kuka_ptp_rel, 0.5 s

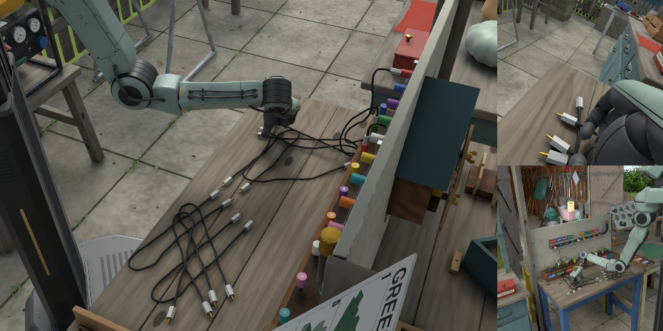R joints 23 16 80 39 -91 -62, 571 -55 29, -14 15 -98, 70 71 1, 11, tips 22 35 129, 23 77 130, 8 52 90, -13 49 80. Torso joints 767. Base. Camera 163 -1175 980, 21 70 -68, 96 -29 0

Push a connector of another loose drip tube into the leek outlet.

PTP_REL {A1 -0.65, A2 -2.85, A3 2.76, A4 -1.08, A5 5.73, A6 7.13}
GRIP(9.0)
SET_thumb({thumb_x 0.2, thumb_y -1.2, thumb_z -0.5})
SET_index({index_x -0.3, index_y -0.2, index_z 0.1})
SET_middle({middle_x 0.0, middle_y 1.0, middle_z -0.1})
SET_ring({ring_x 0.0, ring_y 0.0, ring_z 0.5})
